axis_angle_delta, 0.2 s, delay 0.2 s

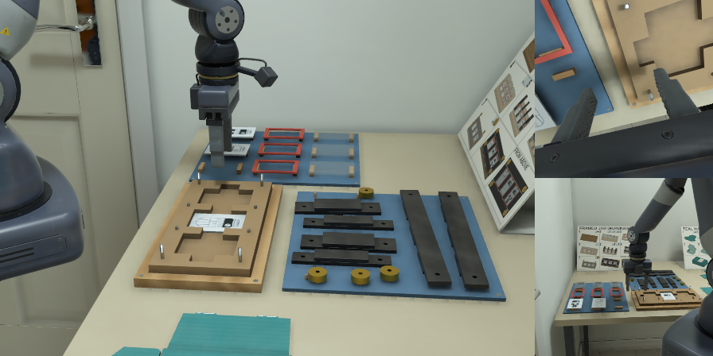R 423 -6 68, -1 -1 -100, -60 -80 1, 64. Base. Camera -37 -962 480, 45 80 -40, 86 -50 -2

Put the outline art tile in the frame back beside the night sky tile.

position: 5.0 8.6 -0.1; rotation: 0.53 -0.39 -0.75 0.7
base: 0.0 0.0 0.0
